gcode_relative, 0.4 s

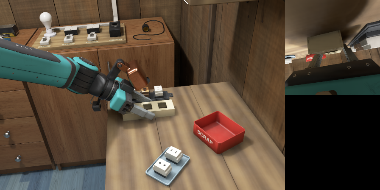R 612 -45 820, 59 -55 -59, 68 73 0, 65. Camera 137 -481 1290, 60 58 -55, 66 -75 -6

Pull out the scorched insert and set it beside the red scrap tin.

G91 G1 X11.0 Y17.7 Z49.9 A0.0 B0.0 C0.0 S53.5
